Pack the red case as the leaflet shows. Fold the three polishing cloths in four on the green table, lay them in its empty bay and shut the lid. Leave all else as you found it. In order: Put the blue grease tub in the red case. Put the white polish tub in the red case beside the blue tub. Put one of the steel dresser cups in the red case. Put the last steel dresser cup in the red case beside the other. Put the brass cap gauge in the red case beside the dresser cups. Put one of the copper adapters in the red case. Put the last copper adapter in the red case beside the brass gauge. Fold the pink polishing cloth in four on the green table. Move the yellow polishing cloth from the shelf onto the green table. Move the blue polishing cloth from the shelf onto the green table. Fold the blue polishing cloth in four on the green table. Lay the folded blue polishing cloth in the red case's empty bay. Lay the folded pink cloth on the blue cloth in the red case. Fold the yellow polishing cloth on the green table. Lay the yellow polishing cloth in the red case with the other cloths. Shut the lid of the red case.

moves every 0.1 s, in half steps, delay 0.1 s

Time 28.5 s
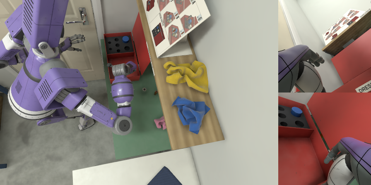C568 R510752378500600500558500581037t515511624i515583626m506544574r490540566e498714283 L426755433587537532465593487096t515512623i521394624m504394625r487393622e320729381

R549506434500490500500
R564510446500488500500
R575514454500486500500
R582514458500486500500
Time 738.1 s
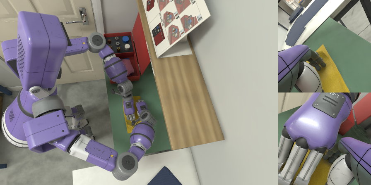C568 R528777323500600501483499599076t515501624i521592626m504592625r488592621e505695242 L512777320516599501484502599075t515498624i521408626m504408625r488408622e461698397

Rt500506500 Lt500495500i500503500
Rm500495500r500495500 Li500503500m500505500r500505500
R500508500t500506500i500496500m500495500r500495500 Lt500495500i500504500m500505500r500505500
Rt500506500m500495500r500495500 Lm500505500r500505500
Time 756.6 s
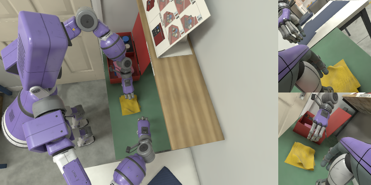C568 R526742292501597524504476597029t515525625i521569626m504569625r487570621e476686208 L507755345510599493480509598029t515475624i521431625m504431625r487430622e456656397

L502512501t500509500i500491500m500491500r500491500e504512501
L505520503503502505500t500511500i500489500m500489500r500489500e508520500
L509526504504504507500t500509500e513526495
L509534504504504507500e516532492
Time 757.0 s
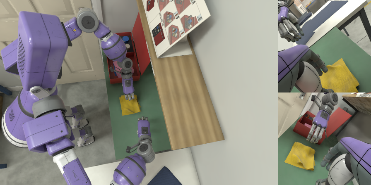C568 R526742292501597524504476597029t515525625i521569626m504569625r487570621e476686208 L508758345507600494481507598048t515484624i521422625m504421625r487421622e458660397

L510534506504504507500e515538496
L510534506504504507500e514538496
Re500500500 L507534504502504506500e513538495
L504530501501504504500e506532500
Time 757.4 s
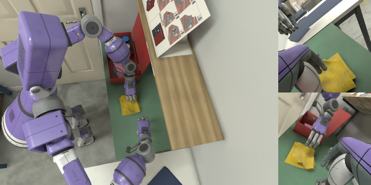C568 R526742292501597524504476597029t515525625i521569626m504569625r487570621e476686208 L510766346502600497484503599053t515487624i521420625m504419625r487419622e461668396

L502530501e505532503
L501530502e503532505
L502522499e502526506
L500518500e500524508
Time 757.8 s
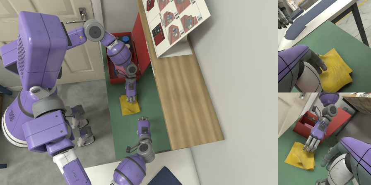C568 R526742292501597524504476597029t515525625i521569626m504569625r487570621e476686208 L510772347500600497486503599053t515487624i521420625m504419625r487419622e462675396

L500512500e499512504
Le499504502
hold
hold
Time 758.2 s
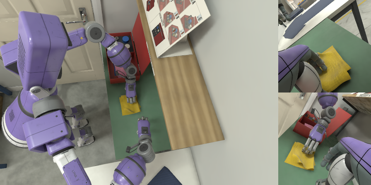C568 R526742292501597524504476597029t515525625i521569626m504569625r487570621e476686208 L510774347501600497485503599053t515487624i521420625m504419625r487419622e462676397

hold
L500502500
hold
L500504500e497506505
L500506500e496514509
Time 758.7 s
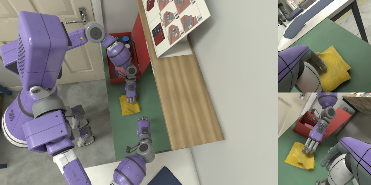C568 R526742292501597524504476597029t515525625i521569626m504569625r487570621e476686208 L510774347501600497485503599053t515487624i521420625m504419625r487419622e462677397

L500508500e498514507
L500506500e497508505
L500506500e497508505
L500506500e499512504
